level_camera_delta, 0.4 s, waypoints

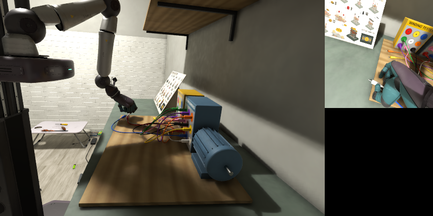R -183 304 965, 2 94 34, 100 0 -5, 8, tips 18 30 107, 18 64 108, 6 43 74, -10 40 66, -21 39 59. Base. Camera 1154, 2 26 97, 100 -6 0

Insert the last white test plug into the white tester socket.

R498522500500502500501t500500500i500500500m500500500r500500499l500500500 B500500500
